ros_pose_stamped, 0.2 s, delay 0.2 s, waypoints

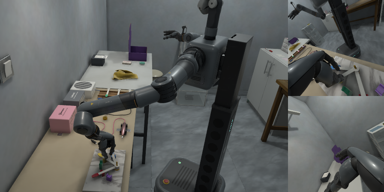R 506 -375 385, 88 40 -26, 43 -90 10, 96, tips 17 -13 122, 29 106 123, 6 107 125, -18 107 121. L 241 650 70, -12 8 -99, 4 100 7, 2, tips 25 -31 124, 25 -63 124, 6 -36 73, -12 -33 68. Camera -317 1295 818, 45 -76 -46, -85 -53 5
right_pose: {position: {x: 0.5056, y: -0.3746, z: 0.3854}, orientation: {x: -0.765, y: -0.206, z: -0.602, w: 0.099}}
right_gripper: {position: 0.0960}
right_thumb: {thumb_x: 0.0168, thumb_y: -0.0127, thumb_z: 0.1219}
right_index: {index_x: 0.0291, index_y: 0.1060, index_z: 0.1235}
right_middle: {middle_x: 0.0056, middle_y: 0.1070, middle_z: 0.1246}
right_ring: {ring_x: -0.0180, ring_y: 0.1068, ring_z: 0.1211}
left_pose: {position: {x: 0.2409, y: 0.6495, z: 0.0695}, orientation: {x: -0.019, y: -0.997, z: -0.037, w: 0.062}}
left_gripper: {position: 0.0022}
left_thumb: {thumb_x: 0.0251, thumb_y: -0.0308, thumb_z: 0.1241}
left_index: {index_x: 0.0249, index_y: -0.0628, index_z: 0.1244}
left_middle: {middle_x: 0.0056, middle_y: -0.0363, middle_z: 0.0732}
left_ring: {ring_x: -0.0125, ring_y: -0.0333, ring_z: 0.0680}

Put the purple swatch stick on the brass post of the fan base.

right_pose: {position: {x: 0.5058, y: -0.3755, z: 0.3855}, orientation: {x: -0.766, y: -0.203, z: -0.602, w: 0.097}}
left_pose: {position: {x: 0.2971, y: 0.5785, z: 0.0895}, orientation: {x: 0.082, y: -0.994, z: -0.028, w: 0.065}}
left_gripper: {position: 0.0028}
left_thumb: {thumb_x: 0.0250, thumb_y: -0.0302, thumb_z: 0.1238}
left_index: {index_x: 0.0250, index_y: -0.0627, index_z: 0.1244}
left_middle: {middle_x: 0.0056, middle_y: -0.0358, middle_z: 0.0737}
left_ring: {ring_x: -0.0130, ring_y: -0.0334, ring_z: 0.0687}
